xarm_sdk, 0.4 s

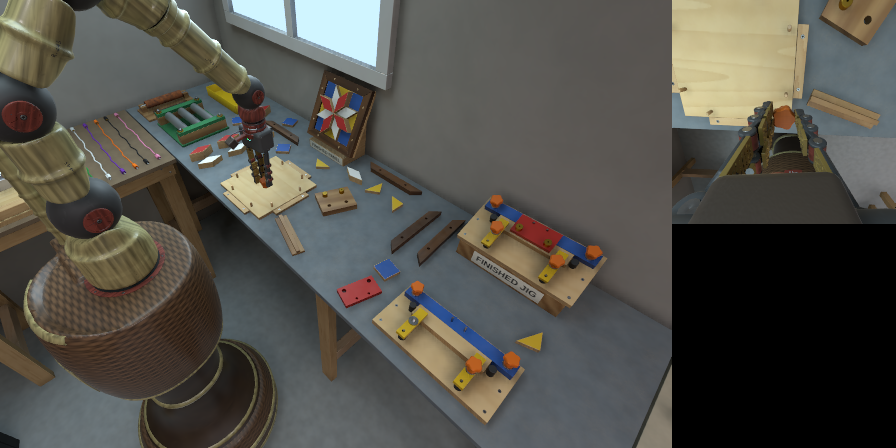R 481 20 136, 0 1 -100, 1 -100 -1, 29. Base. Camera -9 -743 820, 51 48 -71, 68 -74 -1
arm.set_servo_cartesian([480.8, 19.7, 135.6, -179.2, -0.2, 0.4])
arm.set_gripper_position(186)
base.move(0.0, 0.0, 0.0)

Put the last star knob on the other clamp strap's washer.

arm.set_servo_cartesian([472.2, -83.9, 135.1, -180.2, -0.5, 18.0])
arm.set_gripper_position(122)
base.move(0.1, 0.0, 0.0)
